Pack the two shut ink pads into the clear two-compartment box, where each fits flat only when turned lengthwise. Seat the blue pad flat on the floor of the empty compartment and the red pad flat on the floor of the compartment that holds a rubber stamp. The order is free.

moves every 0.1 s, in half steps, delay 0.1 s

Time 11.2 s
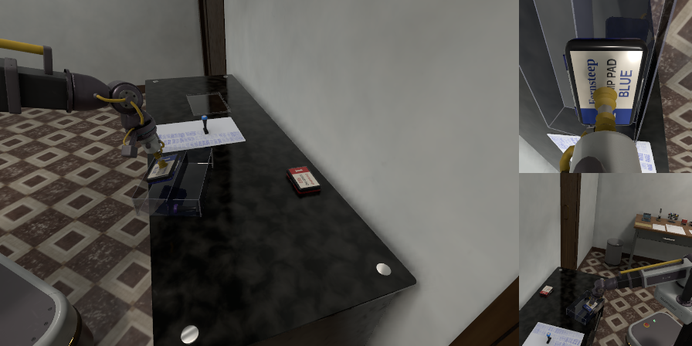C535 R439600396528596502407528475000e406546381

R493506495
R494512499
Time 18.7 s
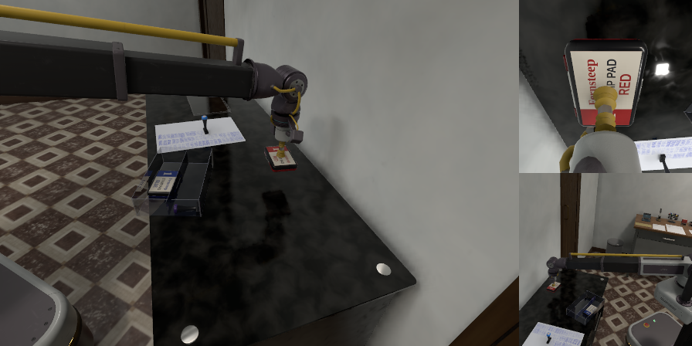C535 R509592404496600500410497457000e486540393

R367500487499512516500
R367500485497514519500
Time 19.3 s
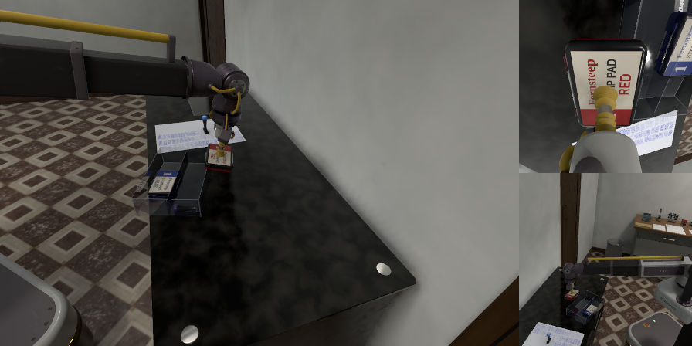C535 R470592400479598499407480470000e456540389

R431500493498506511500
R463506497499504506500
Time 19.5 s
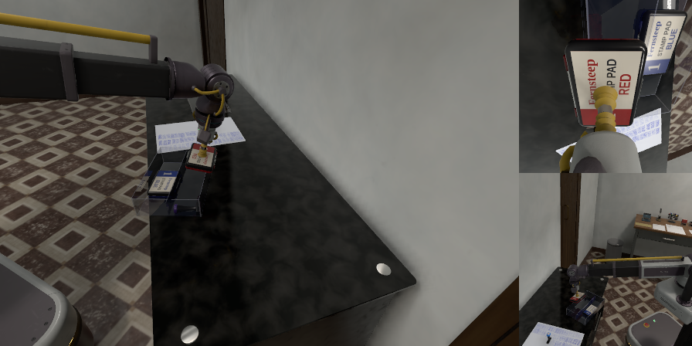C535 R461592399474597499407475474000e450541388

R484510499
R496508499
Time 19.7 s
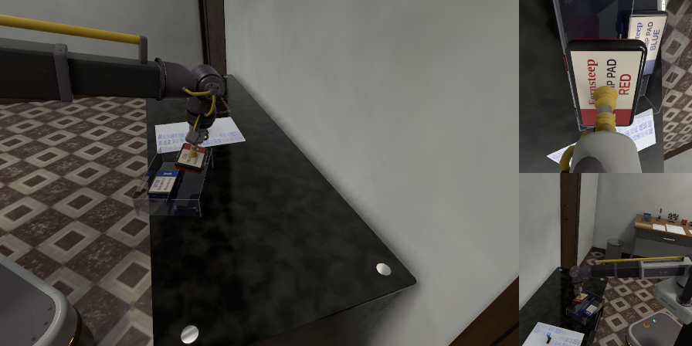C535 R457593399473596499407473475000e449542387

hold
hold
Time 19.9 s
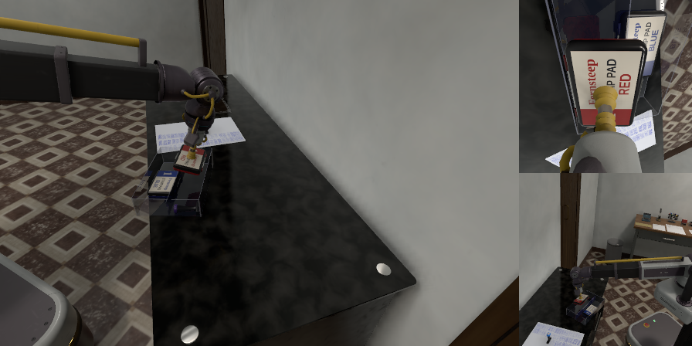C535 R457594399472596499407473475000e449542387

R502506500
R502514498
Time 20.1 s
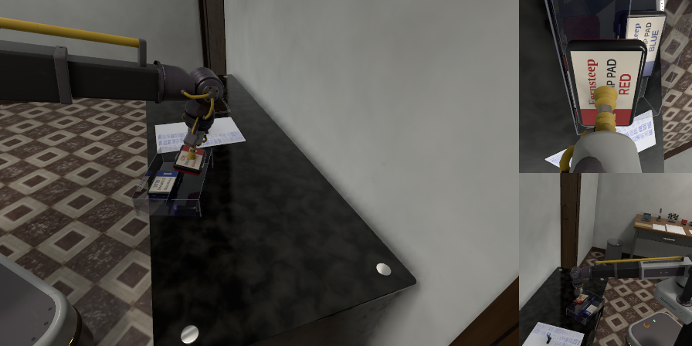C535 R457594399472596499407473475000e449542387

R502524498
R500528500
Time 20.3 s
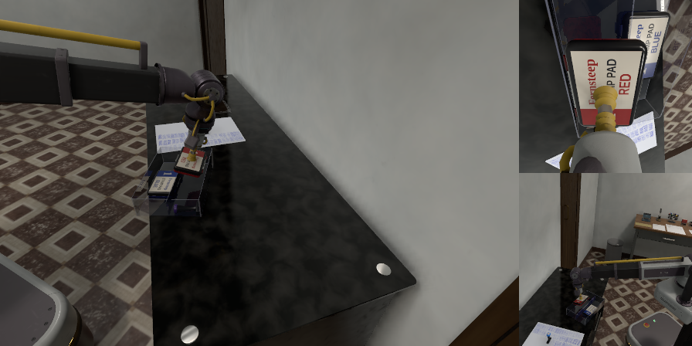C535 R457596399473596499407473475000e449544387

R502530500
R504526499
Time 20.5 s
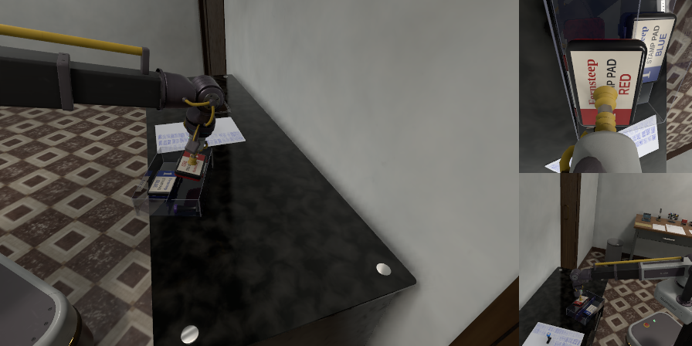C535 R457599399472596499407473475000e449547387

R504524499
R502524502
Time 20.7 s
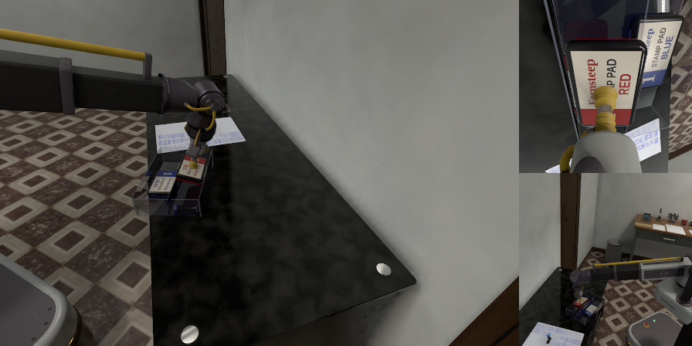C535 R458602399473596499407473475000e450549387

R502526500
R500524500500500498500
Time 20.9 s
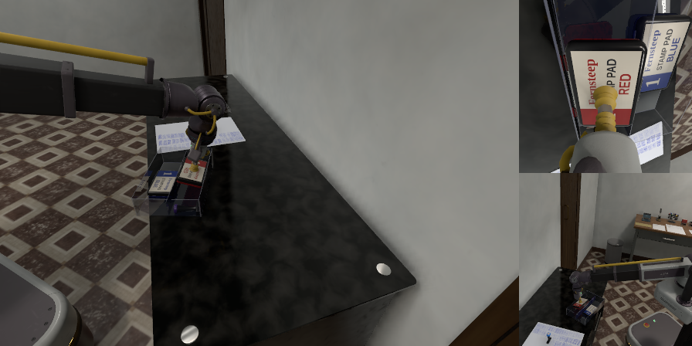C535 R458604399473596499407473475000e450551387

R500522500500500490500
R498518500500500480500
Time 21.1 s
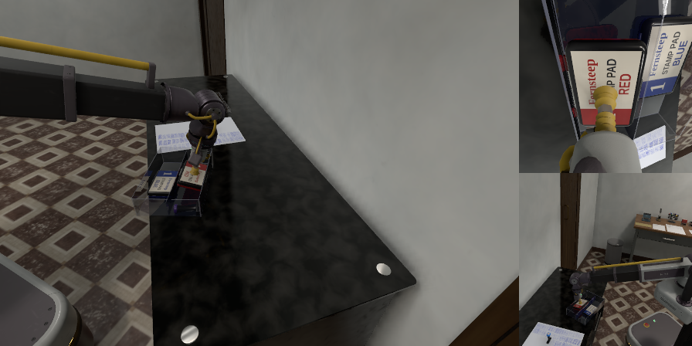C535 R458607399475597499406476475000e449553387

R498516498501500473500
R496516499501500471500
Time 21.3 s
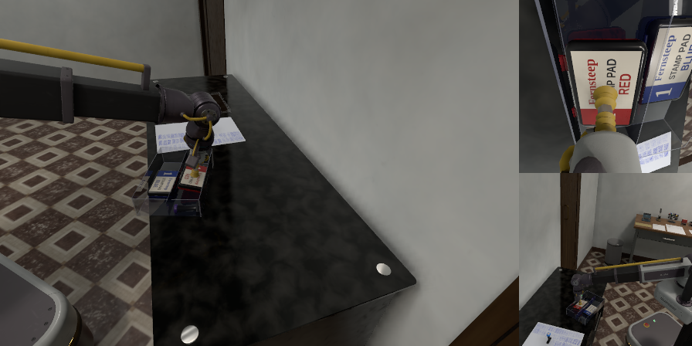C535 R458608399484599499405484475000e445554387

R498514500501500473500
R498510500502500477500
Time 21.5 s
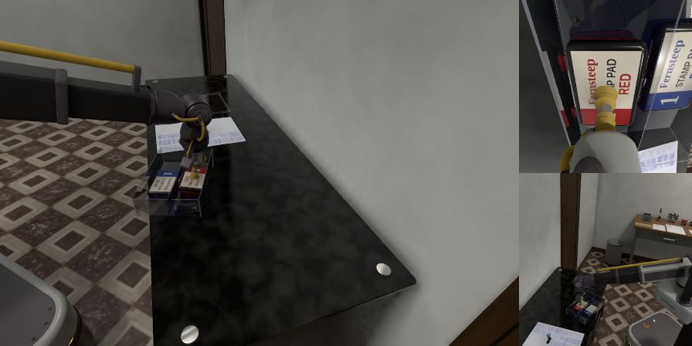C535 R457610399493600500404493475000e440555387

R500506500501500485500
R500506500
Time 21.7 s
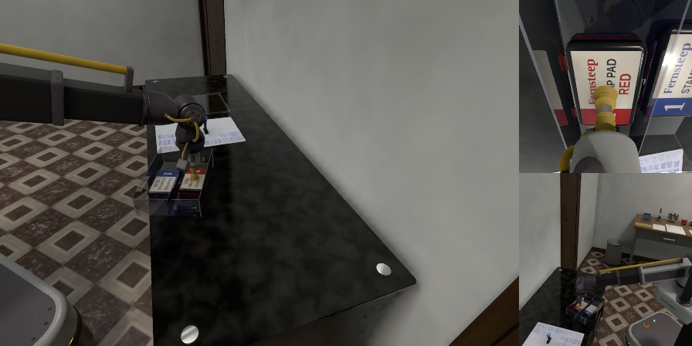C535 R457611399499600500403499475000e437555386

R500504500500500498500
R500504500
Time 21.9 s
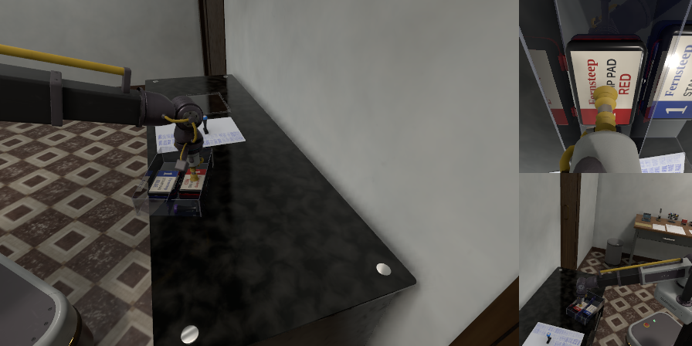C535 R457611399500600500403500475000e437555386

hold
hold
R500504500500500500530
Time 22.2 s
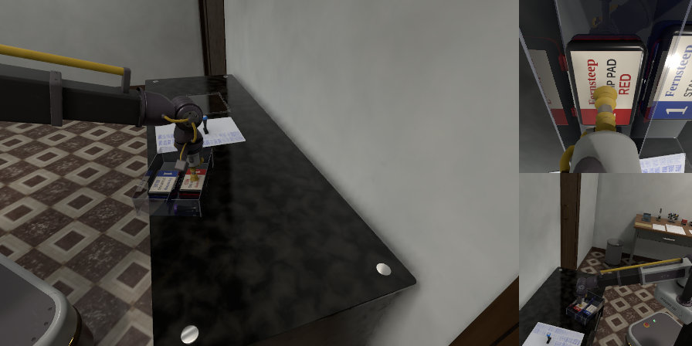C535 R457611399500600500403500475000e437555386

hold
hold
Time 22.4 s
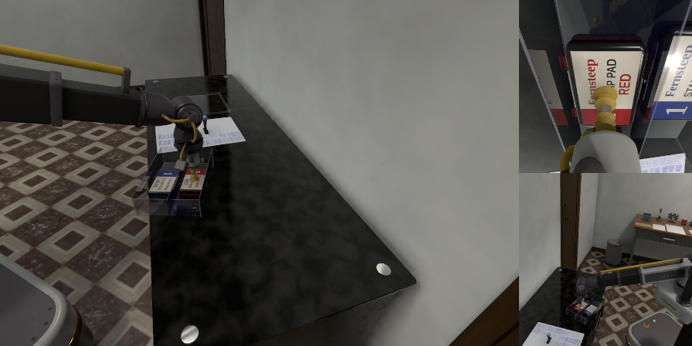C535 R457611399500600500403500475000e437555386

hold
hold
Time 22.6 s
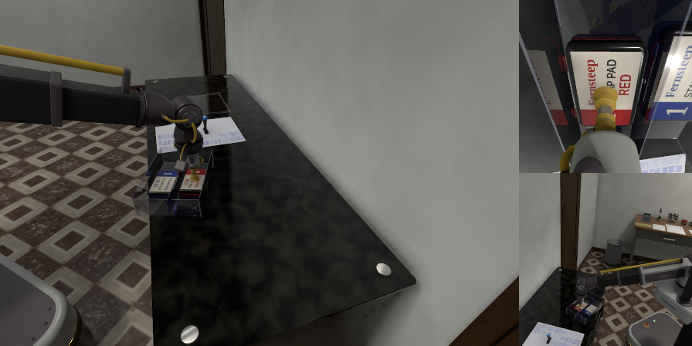C535 R457612399500600500403500475040e437556386

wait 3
R500492500
R500478500
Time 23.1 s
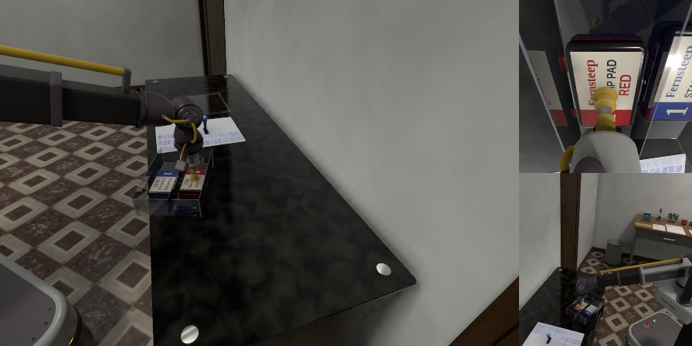C535 R457611399500600500403500475040e437555386

R500452500
R500428500
